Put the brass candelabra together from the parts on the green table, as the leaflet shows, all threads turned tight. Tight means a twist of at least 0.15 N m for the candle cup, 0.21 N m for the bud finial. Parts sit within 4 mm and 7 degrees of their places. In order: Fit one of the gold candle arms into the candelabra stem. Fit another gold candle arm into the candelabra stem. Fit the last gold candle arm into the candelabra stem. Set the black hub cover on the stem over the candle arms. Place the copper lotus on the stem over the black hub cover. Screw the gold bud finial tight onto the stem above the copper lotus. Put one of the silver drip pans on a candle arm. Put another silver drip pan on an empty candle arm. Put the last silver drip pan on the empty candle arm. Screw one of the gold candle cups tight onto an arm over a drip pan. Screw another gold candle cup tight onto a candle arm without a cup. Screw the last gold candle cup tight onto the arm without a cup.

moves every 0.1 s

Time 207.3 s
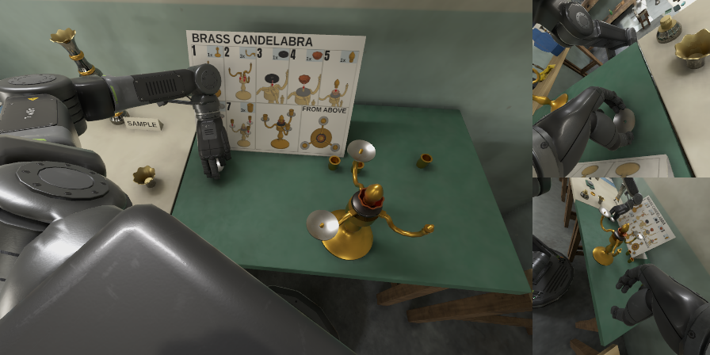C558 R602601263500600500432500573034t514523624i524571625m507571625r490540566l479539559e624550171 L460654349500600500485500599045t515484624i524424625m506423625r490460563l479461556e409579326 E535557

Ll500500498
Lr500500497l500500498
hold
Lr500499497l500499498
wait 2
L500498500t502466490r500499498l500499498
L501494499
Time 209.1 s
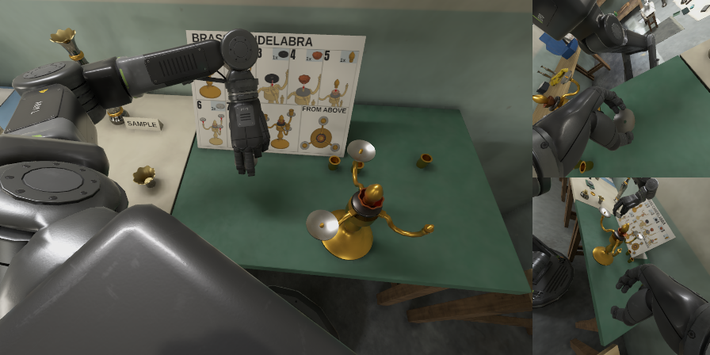C558 R602601263500600500432500573034t514523624i524571625m507571625r490540566l479539559e624550171 L487625333500600500485500599045t515484624i524424625m505423625r490458556l478459551e416578332 E535557

L544462474e534502517
L544462474e538501517
L544462473
L543462474
L544462473t501466490m501517495r500499500
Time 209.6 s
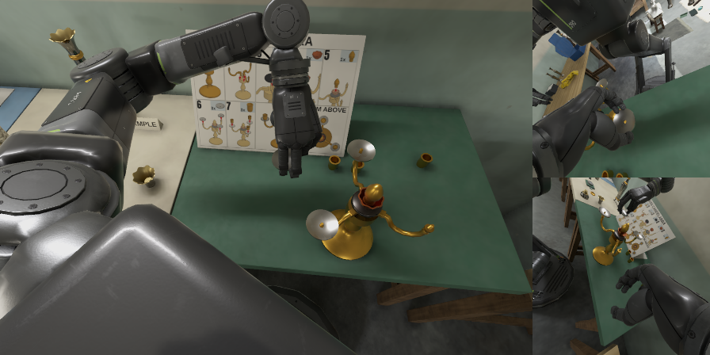C559 R602601263500600500432500573034t514523624i524571625m507571625r490540566l479539559e624550171 L508606321500600500485500599045t515484624i524424625m505423625r490458556l478459551e436578340 E535557

L544462474
L544462474
L543462474
L542466474e552482503
L543472474e551482499
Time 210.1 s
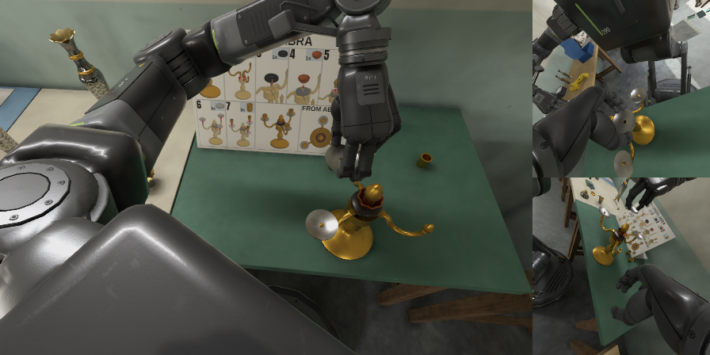C559 R602601263500600500432500573034t514523624i524571625m507571625r490540566l479539559e624550171 L527590309499600500485500599045t514484624i524425625m507423625r490457556l478459551e462572344 E535557

L543484474e548488495
L542498474e545496491
L542513474e541504488
L542524474e538509486
L541530475t504467491e536512484
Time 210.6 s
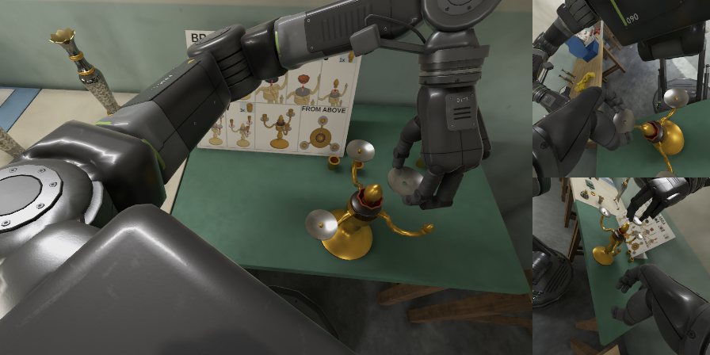C558 R602602263500600500432500573034t514523624i524571625m507571625r490540566l479539559e624550171 L549588297499600500485500599045t514484624i524425625m507423625r490457556l478459551e484571340 E535557

L538531477e532513483
L531528481e525511484
L521523486
L511515492
L504510497
